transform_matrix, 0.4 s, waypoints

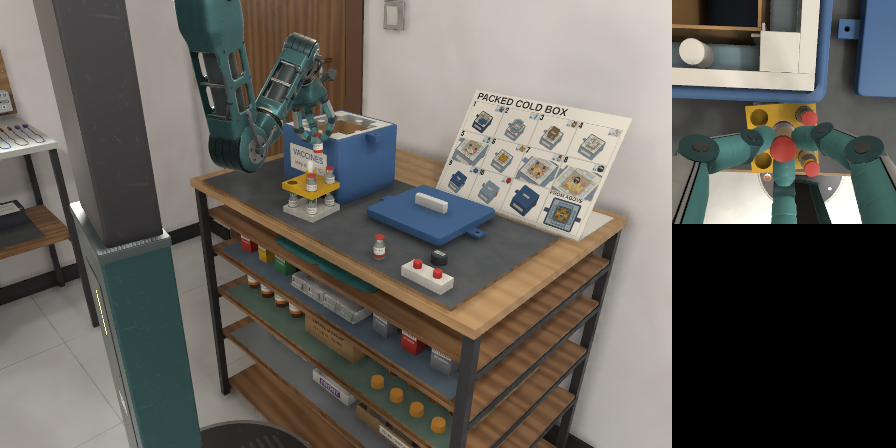R 404 194 1064, 27 5 -96, -30 -94 -13, 15, tips 0 -17 152, 14 8 152, -13 8 152. Base. Camera -265 -881 1438, 50 75 -44, 83 -56 0
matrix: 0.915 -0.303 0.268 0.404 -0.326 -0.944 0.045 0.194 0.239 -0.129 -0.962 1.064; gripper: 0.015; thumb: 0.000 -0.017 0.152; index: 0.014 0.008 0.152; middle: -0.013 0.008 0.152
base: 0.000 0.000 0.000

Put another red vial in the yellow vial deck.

matrix: 0.915 -0.301 0.268 0.401 -0.326 -0.944 0.051 0.228 0.238 -0.134 -0.962 1.022; gripper: 0.000; thumb: 0.000 -0.004 0.146; index: 0.001 -0.001 0.144; middle: 0.000 -0.001 0.144
